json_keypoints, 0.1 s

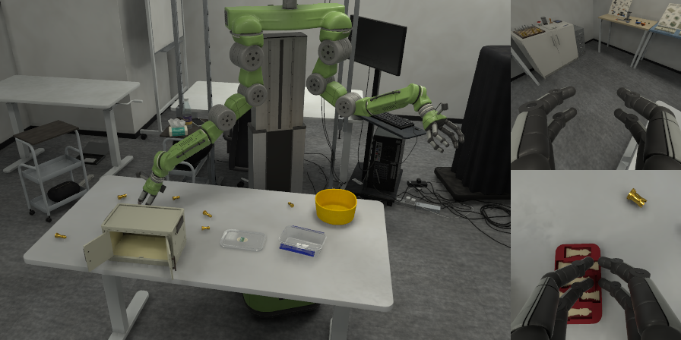R 145 -683 45, -19 -42 -89, -91 42 0, 5, tips 18 -10 147, 18 11 147, -18 11 147, -18 -11 147. L 596 474 407, 82 21 -53, 24 -97 0, 60, tips 18 38 147, 18 -37 146, -18 -37 146, -18 37 146. Base. Camera 1965 -621 1130, -86 21 -46, 24 97 0
{"right": {"points": [168.0, -632.6, 150.9, 156.2, -688.5, 44.6, 133.3, -678.0, 44.6], "thumb": [18.4, -10.1, 146.6], "index": [18.4, 11.0, 146.7], "middle": [-18.4, 11.1, 146.7], "ring": [-18.4, -11.1, 146.7]}, "left": {"points": [497.6, 448.9, 470.7, 605.8, 435.0, 406.8, 586.5, 512.3, 406.9], "thumb": [18.4, 38.3, 146.5], "index": [18.4, -37.5, 146.4], "middle": [-18.4, -37.5, 146.4], "ring": [-18.4, 37.5, 146.4]}, "base": [0.0, 0.0, 0.000]}

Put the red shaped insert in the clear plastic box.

{"right": {"points": [167.9, -632.4, 150.9, 153.7, -687.3, 44.7, 135.5, -678.9, 44.7], "thumb": [18.4, -5.2, 146.6], "index": [18.4, 6.1, 146.7], "middle": [-18.4, 6.1, 146.7], "ring": [-18.4, -6.1, 146.7]}, "left": {"points": [497.6, 449.0, 470.7, 605.9, 434.9, 406.8, 586.4, 512.7, 406.9], "thumb": [18.4, 38.4, 146.5], "index": [18.4, -37.8, 146.5], "middle": [-18.4, -37.8, 146.5], "ring": [-18.4, 37.8, 146.5]}}
